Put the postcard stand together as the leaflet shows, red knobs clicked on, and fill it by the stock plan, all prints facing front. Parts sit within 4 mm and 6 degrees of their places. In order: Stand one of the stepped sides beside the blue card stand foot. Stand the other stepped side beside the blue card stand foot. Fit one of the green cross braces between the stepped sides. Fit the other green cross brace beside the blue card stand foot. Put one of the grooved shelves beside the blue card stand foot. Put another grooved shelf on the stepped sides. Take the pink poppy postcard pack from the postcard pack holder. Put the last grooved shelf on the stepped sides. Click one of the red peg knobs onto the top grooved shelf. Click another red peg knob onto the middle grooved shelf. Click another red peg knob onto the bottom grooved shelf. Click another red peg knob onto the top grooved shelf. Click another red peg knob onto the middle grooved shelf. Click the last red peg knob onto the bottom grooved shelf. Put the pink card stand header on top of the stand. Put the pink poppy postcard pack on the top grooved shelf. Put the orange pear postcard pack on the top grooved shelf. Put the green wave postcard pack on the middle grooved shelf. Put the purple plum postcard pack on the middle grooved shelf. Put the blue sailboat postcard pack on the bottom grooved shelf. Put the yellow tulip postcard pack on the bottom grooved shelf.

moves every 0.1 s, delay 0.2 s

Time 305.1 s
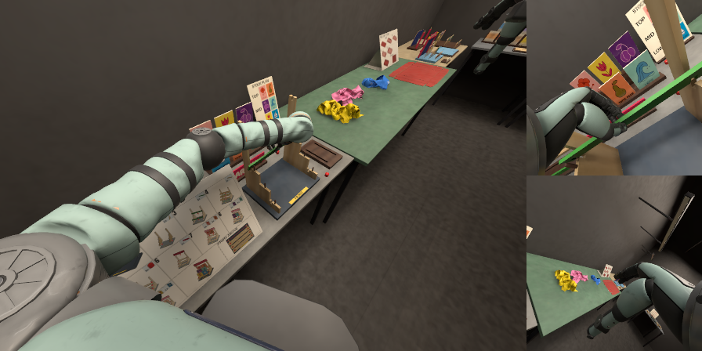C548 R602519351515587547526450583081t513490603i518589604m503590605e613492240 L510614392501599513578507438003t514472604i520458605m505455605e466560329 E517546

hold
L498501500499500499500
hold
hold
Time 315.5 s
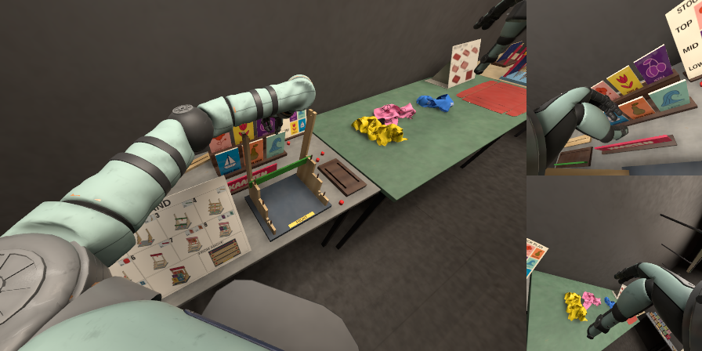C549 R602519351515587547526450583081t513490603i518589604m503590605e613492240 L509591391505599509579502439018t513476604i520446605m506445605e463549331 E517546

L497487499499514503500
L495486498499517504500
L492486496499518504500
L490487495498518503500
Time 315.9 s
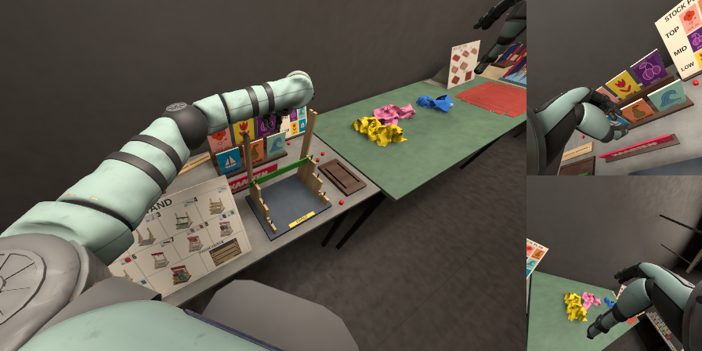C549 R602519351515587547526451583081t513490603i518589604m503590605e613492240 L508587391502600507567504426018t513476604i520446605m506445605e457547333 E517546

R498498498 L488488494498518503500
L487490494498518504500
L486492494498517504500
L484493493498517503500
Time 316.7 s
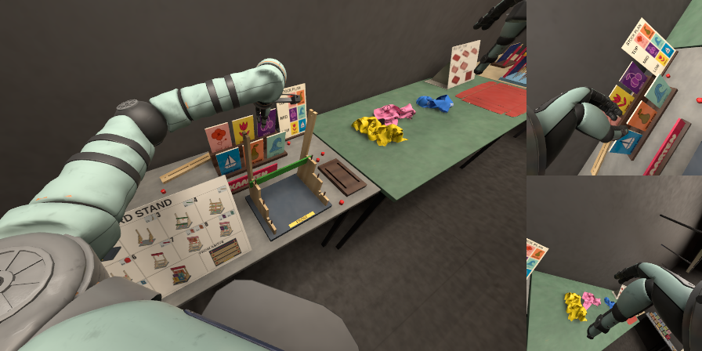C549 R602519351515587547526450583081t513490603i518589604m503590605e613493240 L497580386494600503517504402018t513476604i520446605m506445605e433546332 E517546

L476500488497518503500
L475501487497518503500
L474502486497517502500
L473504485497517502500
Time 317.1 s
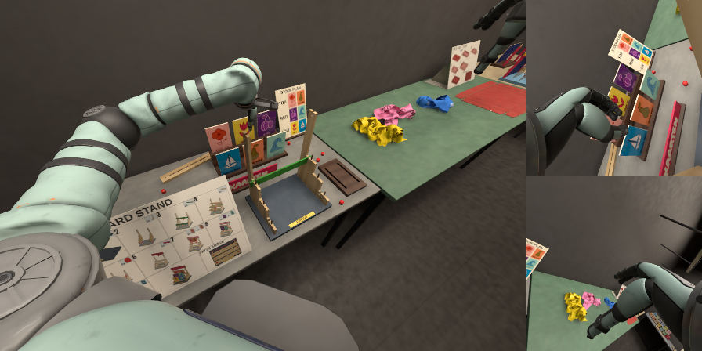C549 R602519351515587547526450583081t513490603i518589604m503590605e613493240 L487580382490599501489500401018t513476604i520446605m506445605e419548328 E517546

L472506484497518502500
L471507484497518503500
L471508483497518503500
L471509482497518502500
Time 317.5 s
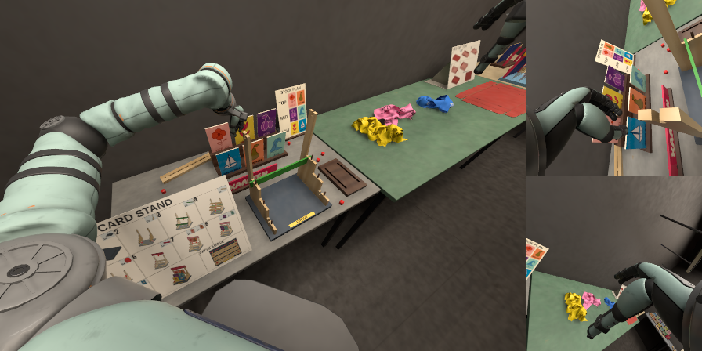C549 R602519351515587547526450583081t513490603i518589604m503590605e613493240 L475583375487599501462496408018t513476604i520446605m506445605e404549320 E517546

L470510482497518502500
L469512481496518502500
L470513480496518502500
L470514480497518502500
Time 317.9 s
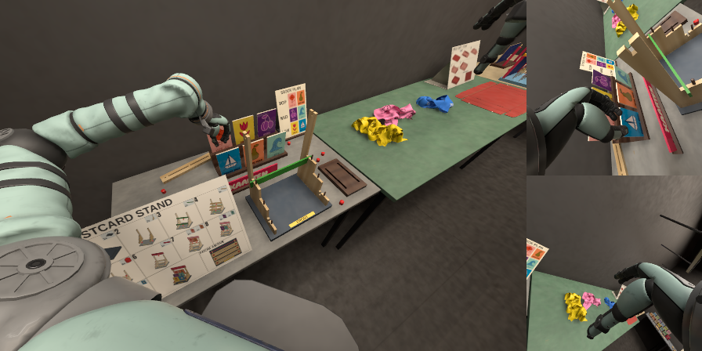C548 R602519351515587547526450583081t513490603i518589604m503590605e613493240 L462588368484599501438490422018t513476604i520446605m506445605e391547308 E517546

L470515480497518501500
L469516480497518501500
L470517479497519502500
L471517479497519502500
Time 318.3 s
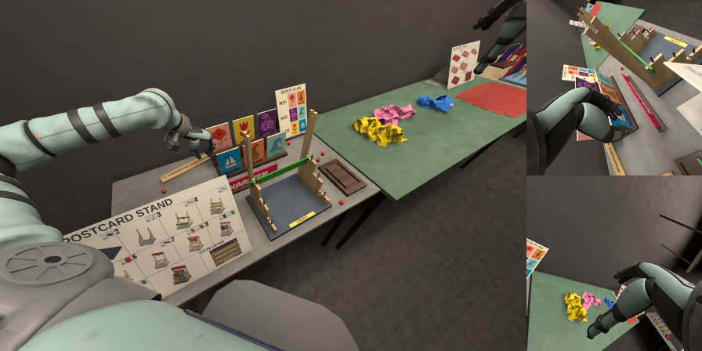C548 R602519352515587547526450583081t513490603i518589604m503590605e613493240 L448595360482598501419486442018t513476604i520446605m506445605e382542296 E517546

L472518480497518501500
L472519480498518501500
L473520480498519501500
L474520480497519501500
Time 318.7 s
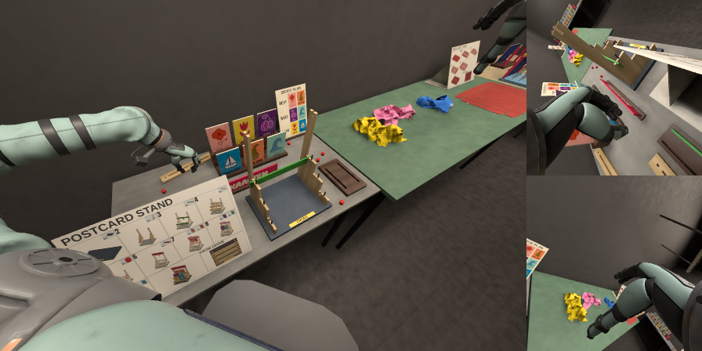C548 R602519352515587547526450583081t513490603i518589604m503590605e613493241 L435603351481598502407483468018t513476604i520446605m506445605e378536288 E517546

L475520480498519501500
L476520481498519501500
L478519482498518501500
L479519483498518501500
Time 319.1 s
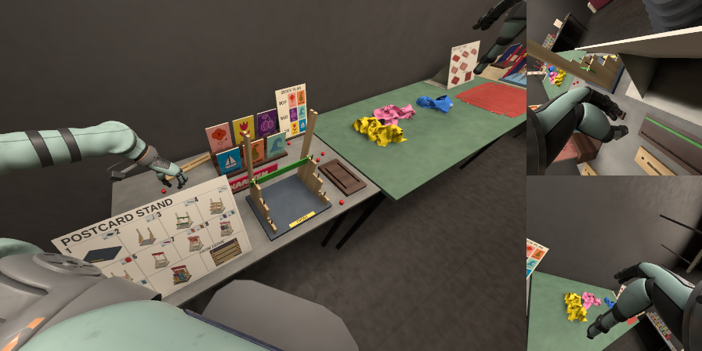C548 R602519352515587547526450583081t513490603i518589604m503590605e614493241 L423613343481598505402482496018t513476604i520446605m506445605e377535285 E517546

L480519484498519501500
L481519485499519501500
L483519486499518501500
L485518486498518501500
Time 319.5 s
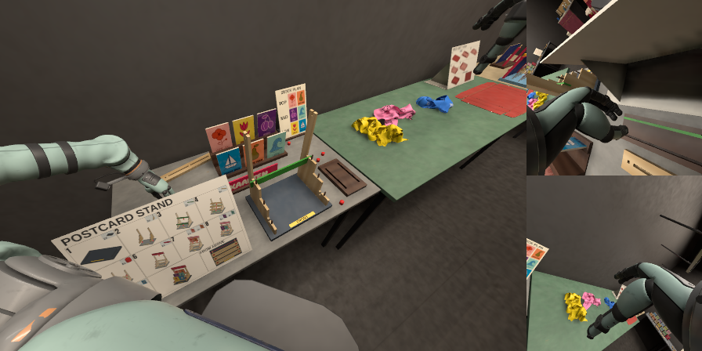C548 R602519352515587547526450583081t513490603i518589604m503590605e614493241 L414622336482598507405481525018t513476604i520446605m506445605e376539284 E517546

L486517488499518500500
L487516489499519500500
L489515490499519501500
L490515492500518501500
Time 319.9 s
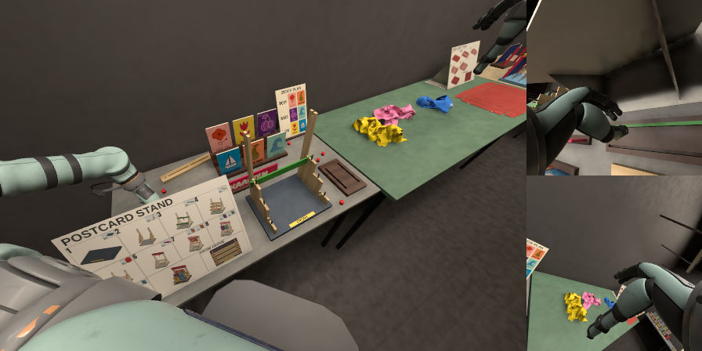C548 R602519352515587547526450583081t513490603i518589604m503590605e614493241 L407631331485598510416482551018t513476604i520446605m506445605e375546283 E517546

L492514493500518500500
L494512494500518500500
L495510496500518501500
L497509497500516501500
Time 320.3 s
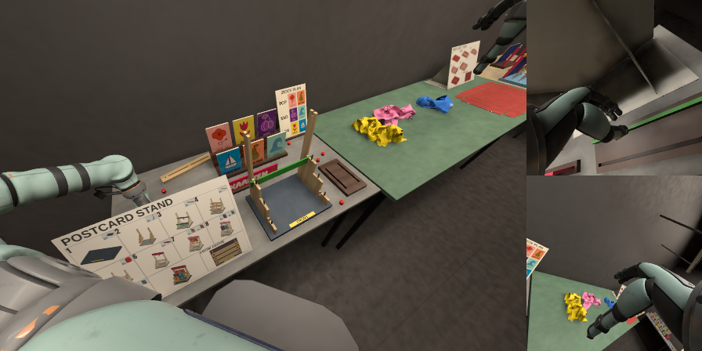C548 R602519352515587547526450583081t513490603i518589604m503590605e614493241 L403638328489598513434483573018t513476604i520446605m506445605e376553284 E517546

L499506498500513500500
L499503499500509500500
L500501499500504501500
hold
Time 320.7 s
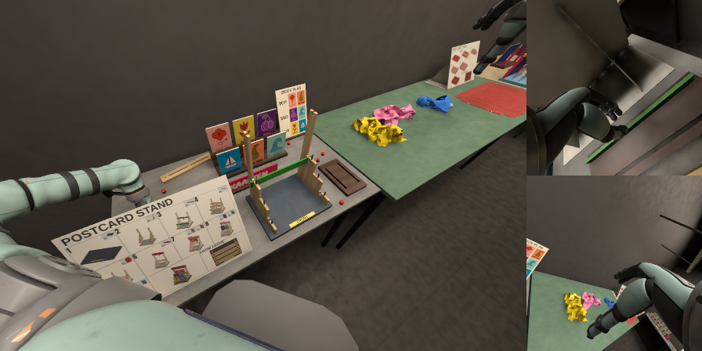C548 R602519352515587547526450583081t513490603i518589604m503590605e614493241 L401643327492599515452483586018t513476604i520446605m506445605e376557285 E517546

hold
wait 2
L502498499
hold
L502498499
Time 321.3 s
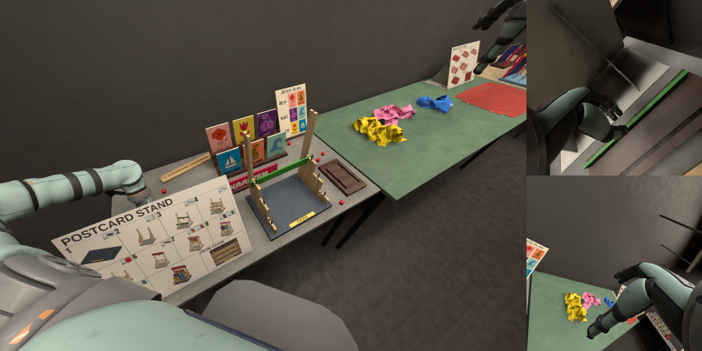C548 R602519352515587547526450583081t513490603i518589604m503590605e614493241 L401643327491598515454483587018t513476604i520446605m506445605e377557285 E517546

hold
hold
L501506500
L501514501
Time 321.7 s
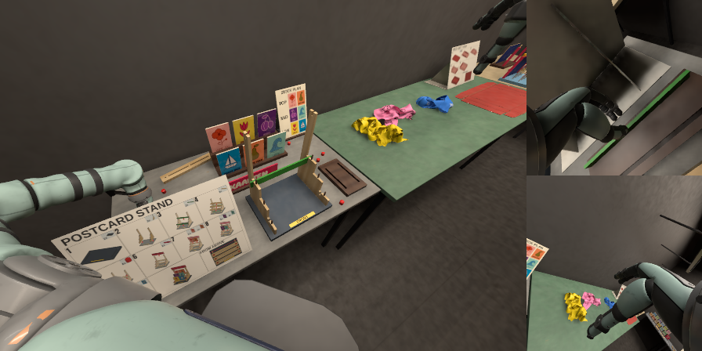C548 R602519352515587547526450583081t513490603i518589604m503590605e614493241 L402643327491598515454483587018t513476604i520446605m506445605e377557285 E517546

L501517500501500499500
L500516500
L500514500
L501512499
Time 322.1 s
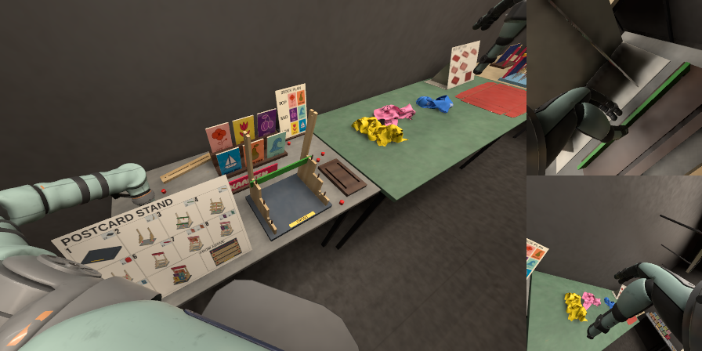C548 R602519352515587547526450583081t513490603i518589604m503590605e614493241 L402649328492598515454483587018t513476604i520446605m506445605e378564286 E517546

L501507499
hold
hold
hold
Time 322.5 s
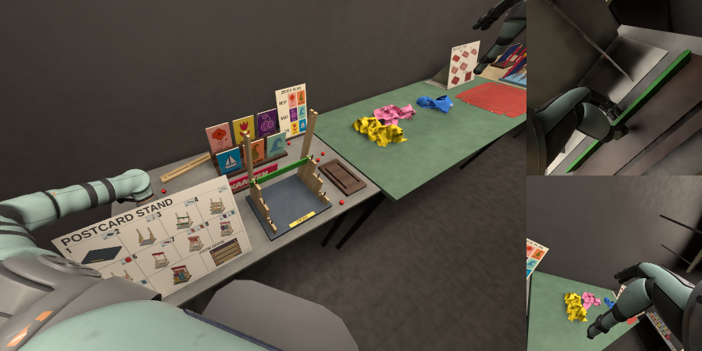C548 R602519352515587547526450583081t513490603i518589604m503590605e613493241 L402654328492598515454483587017t513476604i520446605m506445605e379567286 E517546

Lt500497500i501502500m499503500
Lt500495500i500504500m499505500
Lm500505500
Lt500495500i500504500m500505500
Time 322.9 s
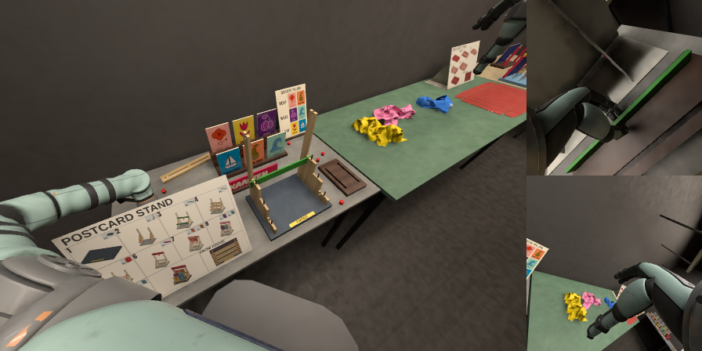C548 R602519352515587547526450583081t513490603i518589604m503590605e613493241 L402654328492598515454483587013t513474604i520448605m505448605e379567286 E517546

Lt500496500i500504500m500505500
Lt500496500i500504500m500505500
Lt500495500i500504500m500505500
Lt500499499i500502500m500501499
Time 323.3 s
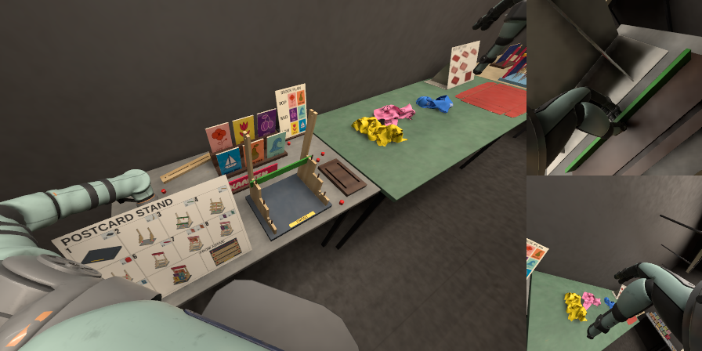C548 R602519352515587547526450583081t513490603i518589604m503590605e613493241 L402654328492598516454483587004t513470605i520453605m505453606e379567286 E517546

Lt500495498m500502498
Lt501490496i499502498m499504497
L499498500t501489496i499503498
L500494500m500505498
L500488499t501491497i499504499m500505498
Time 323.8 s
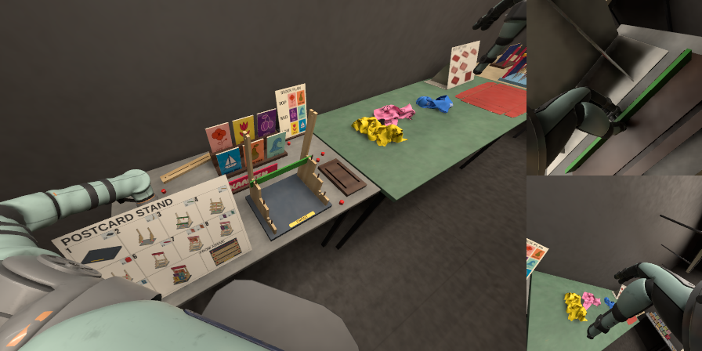C548 R602519352515587547526450583081t513490603i518589604m503590605e613493241 L402654328492598516454482587002t513469604i520454605m505454605e379567286 E517546

L500483499
L501480499
L500480499
L500483498
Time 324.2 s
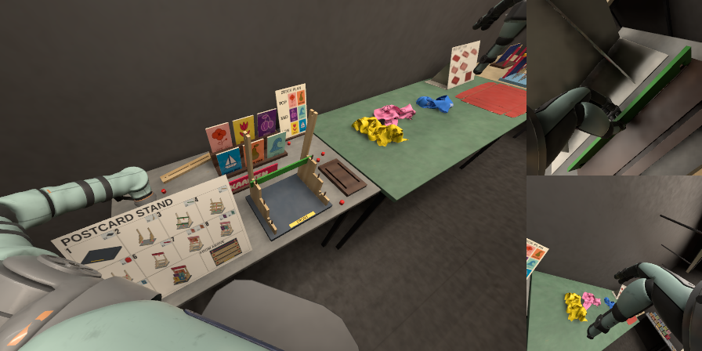C548 R602519352515587547526450583081t513490603i518589604m503590605e614493241 L402649328492598516454482587002t513468604i520454605m506453605e378562286 E517546

L500490498
hold
hold
L501482500500500501500
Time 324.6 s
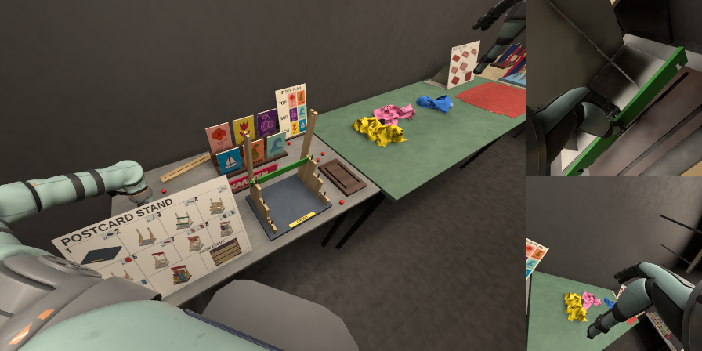C548 R602519352515587547526450583081t513490603i518589604m503590605e613493241 L402644328492598516454482587002t513468604i519453605m505454605e377558285 E517546

L503465500500500503500
L505454500500499504500
L507448501500498504500
L511445502500498504500
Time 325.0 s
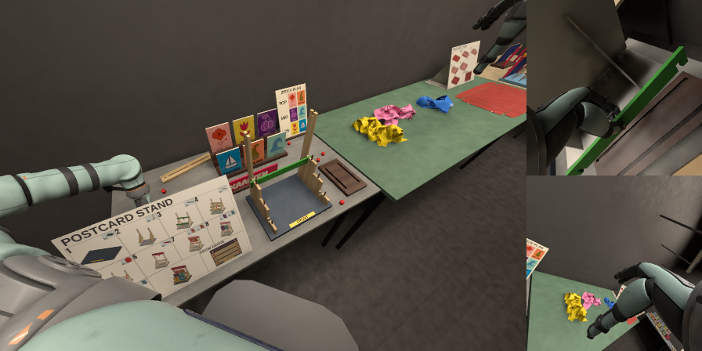C548 R602519352515587547526450583081t513490603i518589604m503590605e614493240 L403634328489598516454481587002t513468604i519453605m505454605e376548285 E517546

L516446503500498504500
L521449504500497504500
L526451504500495504500
L532455503501495504500
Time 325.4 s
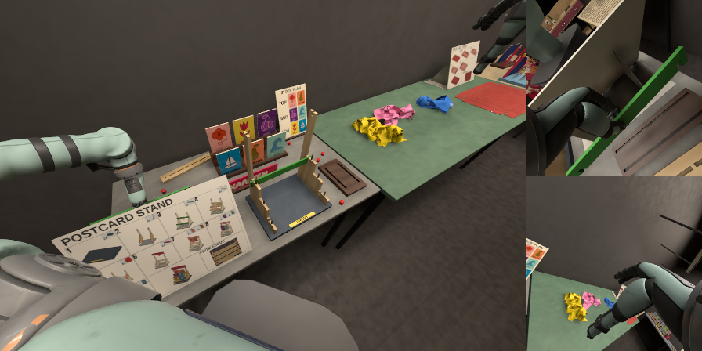C548 R602519352515587547526450583081t513490603i518589604m503590605e613493241 L408611330482597516453477585002t513468604i519453605m505454605e377534286 E517546

L538460502501494504500
L543465500501493503500
L547470498502493502500
L550475495502492502500
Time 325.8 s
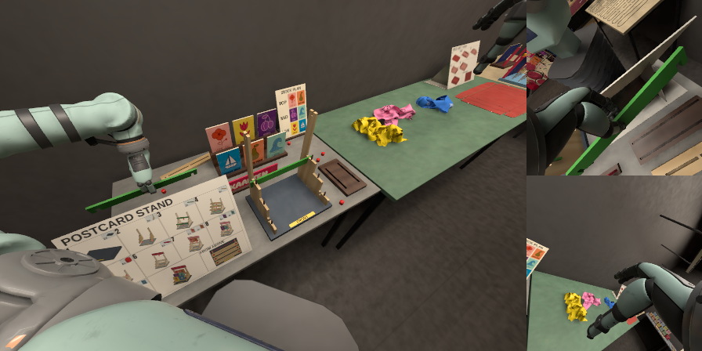C548 R602519352515587547526450583081t513490603i518589604m503590605e613493241 L423592332474595516447472580002t513468604i519453605m505454605e380535291 E517546

L551479492502492501500
L552483489502491500500
L553486487502491500500
L553488485502491500500
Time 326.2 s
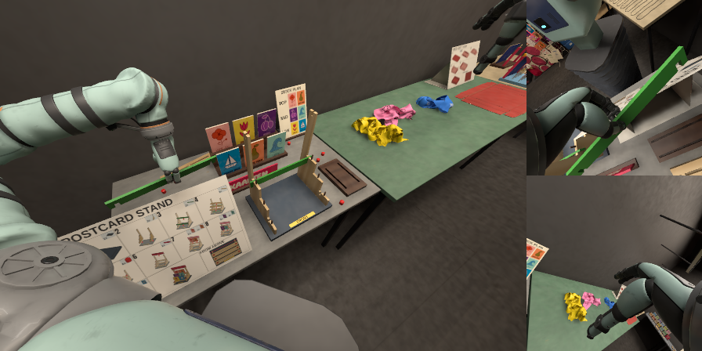C548 R602519352515587547526450583081t513490603i518589604m503590605e613492240 L444582329469594516439468572002t513468604i519453605m505454605e387540304 E517546

L553490483502490499500
L552491482503490498500
L552492481503490498500
L551494479503489497500
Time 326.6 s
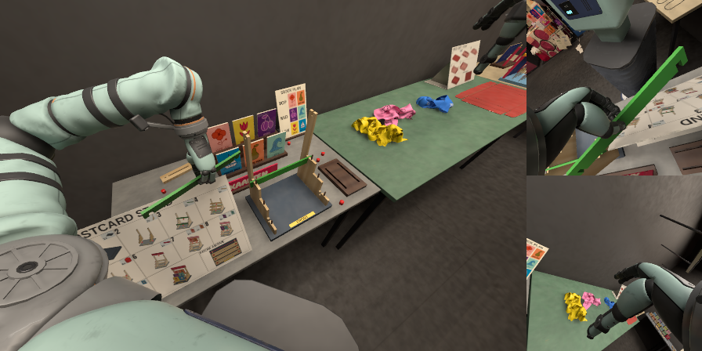C548 R602519352515587547526450583081t513490603i518589604m503590605e613492240 L468577323466593515429465561002t513468604i519453605m505454605e401542318 E517546

L551495477503489497500
L551495477503489496500e546502522
L551496476503488496500
L550497475503487496500
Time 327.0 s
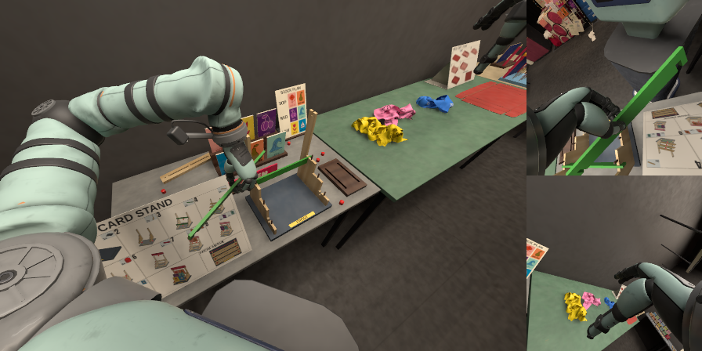C548 R602519351515587547526450583081t513490603i518589604m503590605e613493240 L490575314466593514420463547002t513468604i519453605m505454605e420541328 E517546

L550497475503486495500
L549498474504485494500t500492498i499505498e552493506
L548498474504484494500
L547499476504484493500
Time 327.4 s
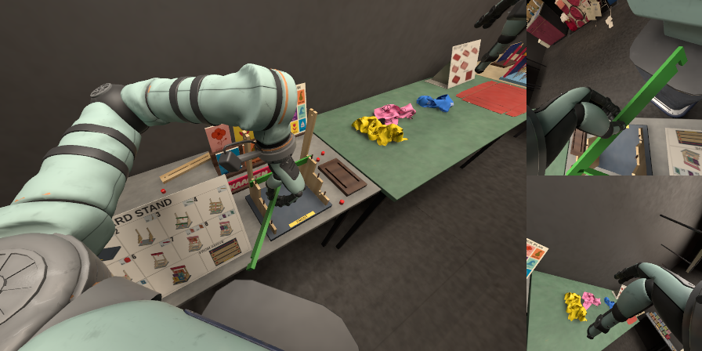C549 R602519351515587547526450583081t513490603i518589604m503590605e613492240 L512574303468594512410466528002t513468604i519453605m505454605e443536333 E517546

L544500477504483493500
L540501479503483492500e542491492
L536502482503483492500e538492490
L531502485503482492500e533491489
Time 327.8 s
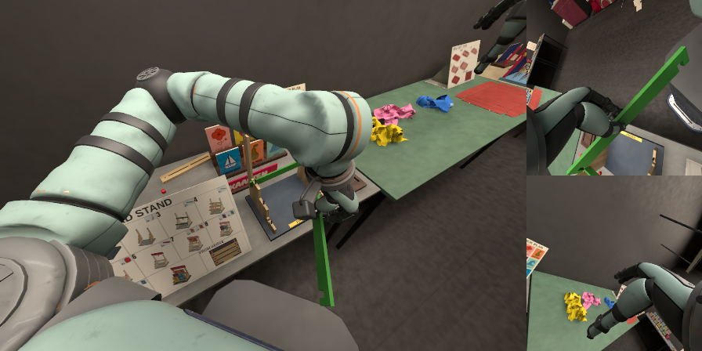C548 R602519351515587547526450583081t513490603i518589604m503590605e613492240 L532574293473596511404472502002t513468604i519454605m505454605e464530331 E517546

L527502488503482492500
L523503490503483492500
L520504492503483492500
L516505494503483492500
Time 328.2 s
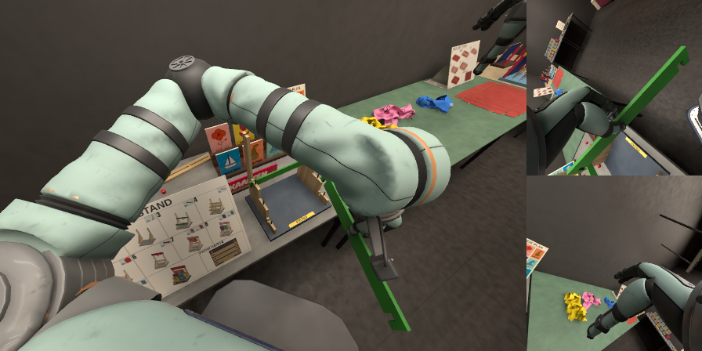C548 R602519352515587547526450583081t513490603i518589604m503590605e613493241 L546576287480598509405483474002t513468604i519454605m505454605e477525325 E517546

L513505496502483491500
L511506498502483491500
L508506499502483492500e514495490
L506506500501483492500e513496490
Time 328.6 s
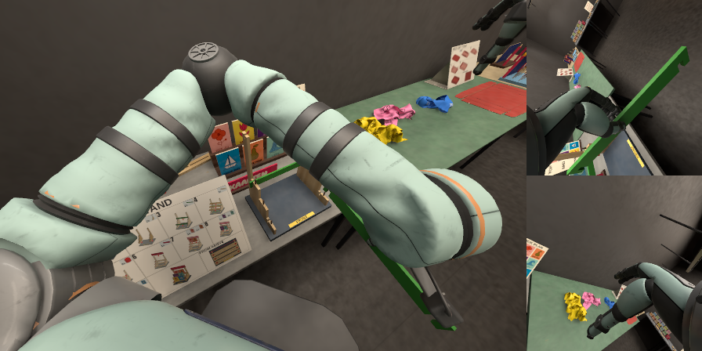C548 R602519352515587547526450583081t513490603i518589604m503590605e613492241 L554579285490599509414495450002t513468605i519454605m505454605e485521319 E517546

L504506500501483492500e512495490
L502506500501483492500e512494489
L500506500500484492500e511497490
L499505500500488494500e509497491
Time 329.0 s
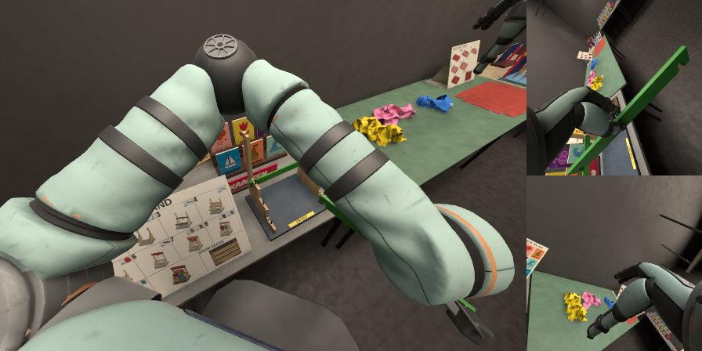C548 R602519352515587547526450583081t513490603i518589604m503590605e613492241 L557582285499600509430506429002t513468605i519454605m505454605e491518314 E517546

L499503500500491495500e505497495
hold
L498499499
hold
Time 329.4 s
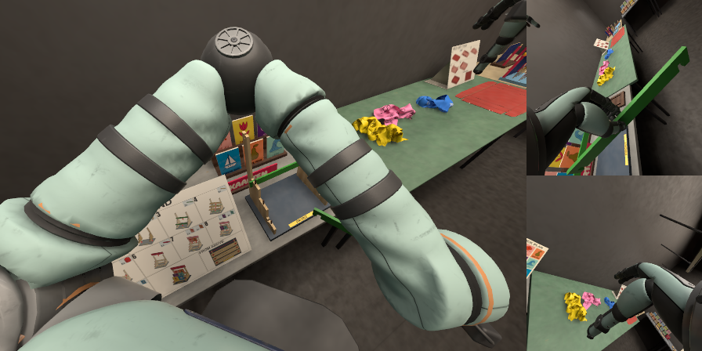C548 R602519352515587547526450583081t513490603i518589604m503590605e613492241 L558584286506599509444511418002t513468605i519454605m505454605e493517312 E517546

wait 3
L498499499
L497499499
hold
hold
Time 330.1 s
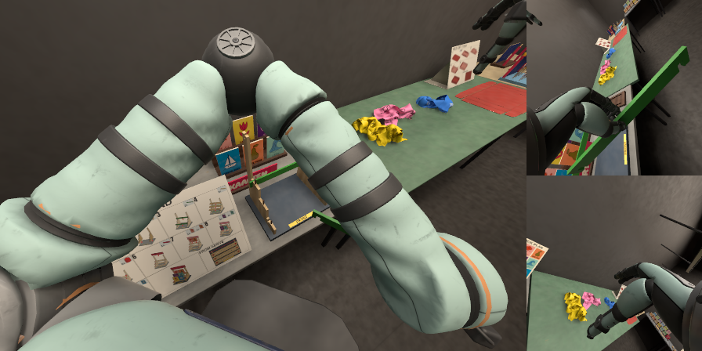C548 R602519352515587547526450583081t513490603i518589604m503590605e613492241 L557585285506599509444511418002t513468605i519454605m505454605e493517312 E517546

hold
B501499502
B502496508
B503493518
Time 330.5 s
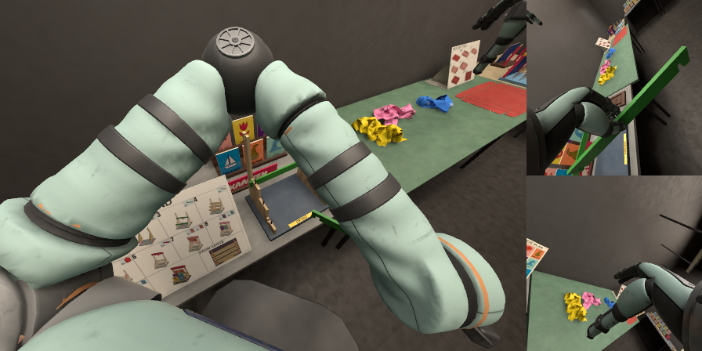C548 R602519352515587547526450583081t513490603i518589604m503590605e613492241 L557585285506599509444511418002t513468605i519454605m505454605e493517312 E517546

B505489527
B507485536
B508482544
B510480551
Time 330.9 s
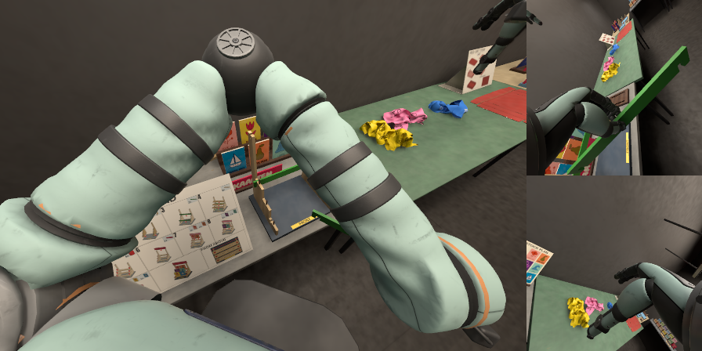C548 R602519352515587547526450583081t513490603i518589604m503590605e613493241 L558584286506599509444511418002t513468605i519454605m505454605e494517313 E517546

B512477558
B513474565
B514472569
B515471573
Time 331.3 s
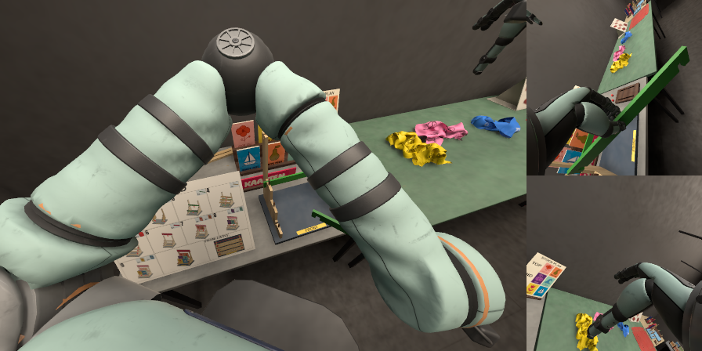C548 R602519352515587547526450583081t513490603i518589604m503590605e613493241 L558585286506599509444511418002t513468605i519454605m505454605e493517313 E517546

B515470577
B516469579
B516469578
B516469578
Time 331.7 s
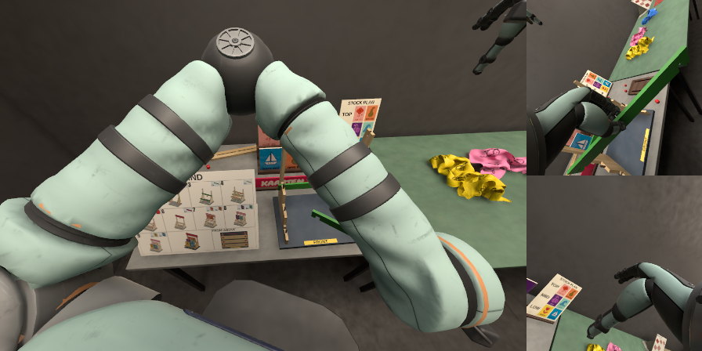C548 R602519352515587547526450583081t513490603i518589604m503590605e612492241 L557585286506599509444511418002t513468605i519454605m505454605e493517313 E517546

B516469577
B515470575
B514472571
B513474566
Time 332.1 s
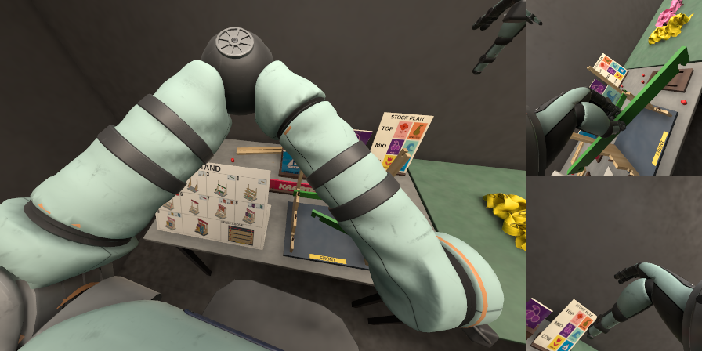C548 R602519352515587547526451583081t513490603i518589604m503590605e612492241 L557585286506599509444511418002t513468605i519454605m505454605e493517312 E517546

B512476560
B511478554
B509481547
B507484539
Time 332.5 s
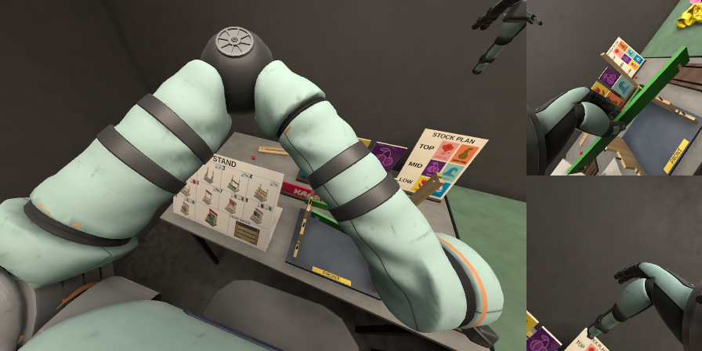C548 R602519352515587547526451583081t513490603i518589604m503590605e612492241 L557585286506599509444511418002t513468605i519454605m505454605e493516312 E517546

B506488530
B504492521
B502495512
hold
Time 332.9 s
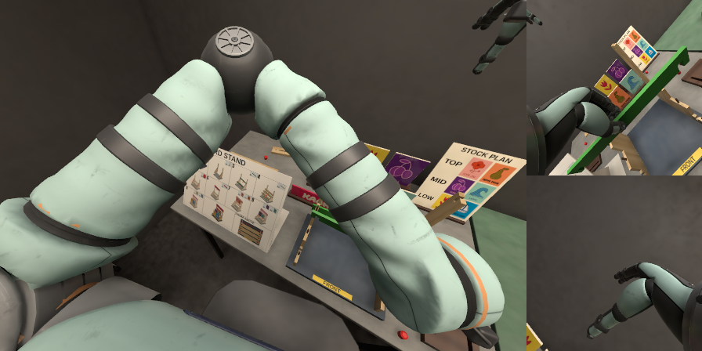C548 R602519351515587547526451583081t513490603i518589604m503590605e612492241 L557585285506599509444511418002t513468605i519454605m505454605e492516312 E517546

hold
hold
hold
hold
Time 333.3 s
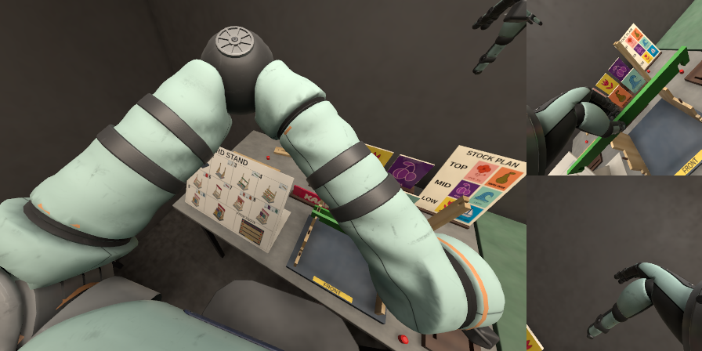C548 R602519351515587547526450583081t513490603i518589604m503590605e613492241 L557584285506599510444511418002t513468605i519454605m505454605e493516312 E517546

L495513495500500501500
L490529490500500503500
L490540490
L492547493500500501500e513533500
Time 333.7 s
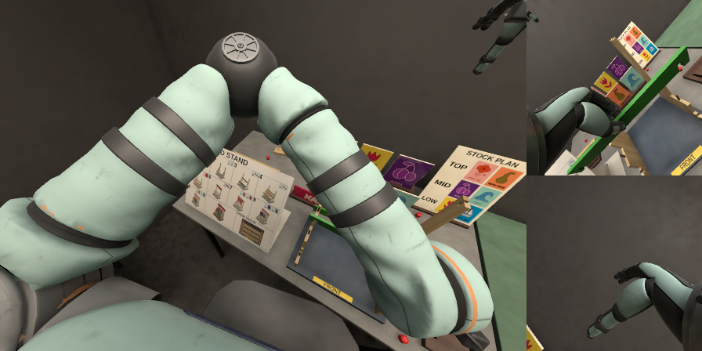C548 R602519352515587547526451583081t513490603i518589604m503590605e613492241 L555591283504599509444510418002t513468605i519454605m505454605e496519311 E517546

L496550499
L501551505500500499500
L504549509500499498500e498555507
L505545510500498498500e489565510
